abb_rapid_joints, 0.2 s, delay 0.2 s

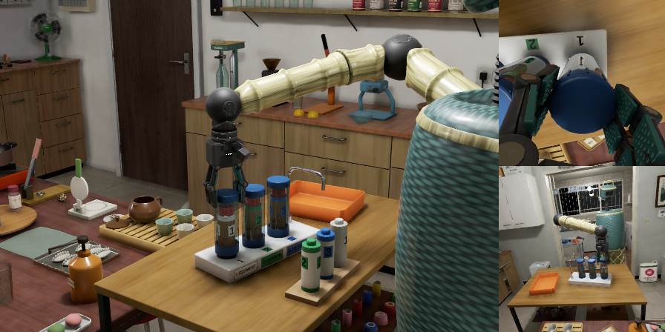R joints 109 20 73 98 107 78 -92, 717 71 1089, 0 0 -100, 27 96 0, 60. Torso joints 709. Base. Camera -453 936 1616, 74 -60 -29, -63 -78 -1
MoveAbsJ [109.4,20.4,72.6,98.0,106.9,77.6,-91.6], vmax, fine, tool0;
g_MoveTo 60.1;
Set_torso [709.4];
Set_base [0.0,0.0,0.0];

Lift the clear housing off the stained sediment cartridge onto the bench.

MoveAbsJ [106.5,21.3,76.6,98.2,104.6,81.1,-139.9], vmax, fine, tool0;
g_MoveTo 50.3;
Set_base [-0.1,0.0,0.0];
